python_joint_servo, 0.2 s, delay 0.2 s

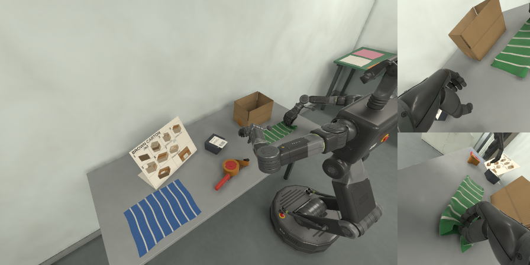R joints 48 39 -63 80 97 -61 -68, 452 -140 816, 0 7 -100, 0 100 7, 0, tips 17 44 122, 23 59 125, 4 59 126, -13 53 122, -27 55 110. L joints 75 80 -94 116 58 -35 31, 436 331 933, 9 -3 -100, -94 34 -9, 44, tips 15 -18 124, 21 -77 125, 4 -76 125, -13 -77 121, -28 -79 109. Torso joints 348. Base. Camera -254 1032 1876, 67 -33 -67, -50 -86 -8
right.servo_j([0.830, 0.686, -1.095, 1.401, 1.687, -1.070, -1.181])
right.gripper.move(0.000)
right.move_thumb(0.017, 0.044, 0.122)
right.move_index(0.023, 0.059, 0.125)
right.move_middle(0.004, 0.059, 0.126)
right.move_ring(-0.013, 0.053, 0.122)
right.move_little(-0.027, 0.055, 0.110)
left.servo_j([1.304, 1.405, -1.640, 2.023, 1.005, -0.606, 0.534])
left.gripper.move(0.044)
left.move_thumb(0.015, -0.018, 0.124)
left.move_index(0.021, -0.077, 0.125)
left.move_middle(0.004, -0.076, 0.125)
left.move_ring(-0.013, -0.077, 0.121)
left.move_little(-0.028, -0.079, 0.109)
torso.move(0.348)
base.move(0.000, 0.000, 0.000)

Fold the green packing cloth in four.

right.servo_j([0.887, 0.699, -1.125, 1.468, 1.646, -1.094, -1.073])
right.move_thumb(0.019, 0.069, 0.109)
right.move_index(0.020, 0.039, 0.117)
right.move_middle(0.004, 0.048, 0.121)
right.move_ring(-0.013, 0.052, 0.121)
right.move_little(-0.027, 0.054, 0.110)
left.move_thumb(0.015, -0.017, 0.124)
left.move_ring(-0.013, -0.077, 0.122)
